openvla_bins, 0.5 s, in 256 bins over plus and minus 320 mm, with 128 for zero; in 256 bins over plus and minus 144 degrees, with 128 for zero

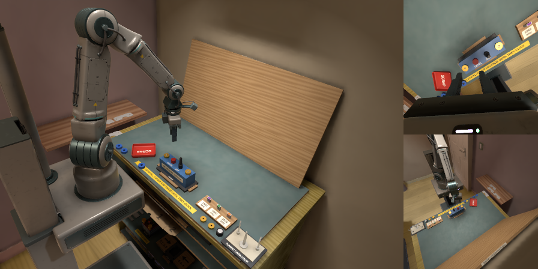R -124 4 1167, -5 80 60, 25 59 -77, 38. Base. Camera 1700, 7 -83 -56

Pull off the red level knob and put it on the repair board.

127 130 124 126 128 128 88 128 128 128
